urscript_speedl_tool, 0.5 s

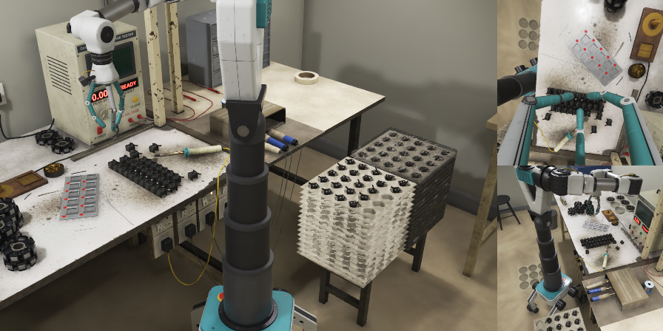R -424 789 1592, 0 100 0, -46 0 89, 32, tips 0 -22 200, 19 12 200, -19 11 199. Base. Camera 1785, 0 51 86, 100 0 0

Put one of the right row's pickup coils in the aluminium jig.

speedl(in_tool([-0.185, 0.133, 0.008, -0.01, 0.00, 0.25]), a=5)
rq_move(208)
set_thumb([0.000, 0.000, 0.000])
set_index([0.000, 0.000, 0.000])
set_middle([0.000, 0.000, 0.000])
set_base([0.000, 0.000, 0.000])
